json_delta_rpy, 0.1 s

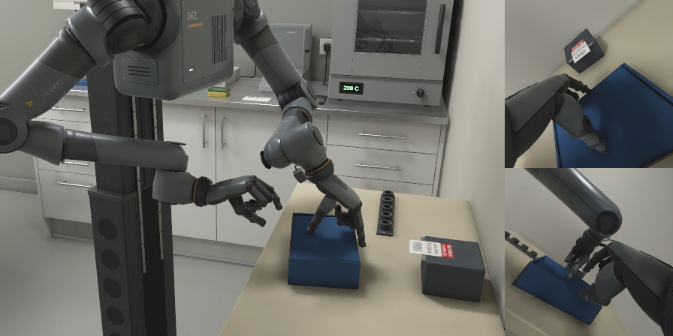R 320 -78 111, 70 22 -67, 64 21 74, 19, tips 14 22 123, 26 71 126, 6 44 74, -13 40 66. L 460 -16 64, -10 -2 -99, -95 -30 10, 69, tips 16 12 122, 29 -104 124, 6 -44 75, -13 -40 67. Base. Camera 757 -1067 613, -41 85 -35, 90 44 1

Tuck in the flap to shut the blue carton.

{"right": {"grip": 0.20, "thumb": {"thumb_x": -0.4, "thumb_y": 1.2, "thumb_z": 0.3}}, "left": {"grip": 0.69}}
